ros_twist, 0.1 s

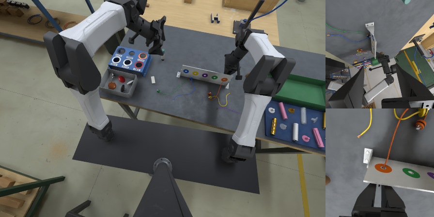R 524 -301 56, 7 0 -100, 1 100 1, 11. L 499 93 239, 20 -77 -60, 96 4 27, 75. Camera 9 9 680, 36 6 -93, 16 -99 0

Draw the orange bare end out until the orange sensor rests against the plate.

right_twist: {linear: {x: 0.000, y: 0.000, z: 0.000}, angular: {x: 0.00, y: 0.00, z: 0.00}}
right_gripper: {position: 0.000}
left_twist: {linear: {x: 0.000, y: 0.000, z: 0.000}, angular: {x: 0.00, y: 0.00, z: 0.00}}
left_gripper: {position: 0.075}
